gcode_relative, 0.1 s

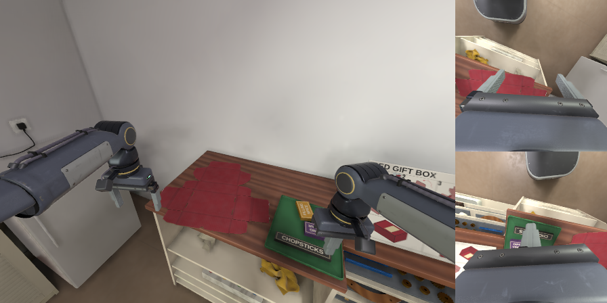R 370 -219 996, 1 0 -100, 0 100 0, 0. L 417 315 1044, 0 0 -100, 0 100 0, 110. Base. Head 6 29. Camera 60 9 1443, 87 10 -49, 11 -99 0

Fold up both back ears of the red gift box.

T1 G91 G1 X-0.3 Y-0.7 Z0.0 A0.0 B0.0 C0.0 S0.2
T2 G91 G1 X-0.3 Y-0.7 Z0.4
M100 (base) 17.7 17.6 -0.4
